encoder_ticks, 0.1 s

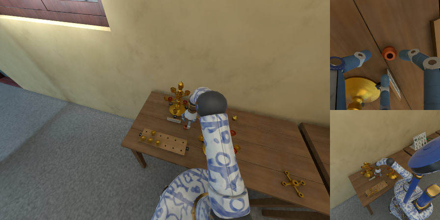R joints -36 53 -13 87 16 41 -119, 529 242 71, 0 0 -100, -70 71 0, 58, tips 0 -37 147, 32 19 147, -32 19 147. Torso joints 545. Base. Camera 8 185 828, 57 28 -78, 44 -90 0
1642,2655,1903,3038,2229,2517,696,58,0,-37,147,32,19,147,-32,19,147,545,0,0,2048

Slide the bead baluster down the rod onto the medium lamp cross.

1642,2658,1904,3037,2229,2515,696,57,0,-37,147,32,18,147,-32,18,147,545,0,0,2048
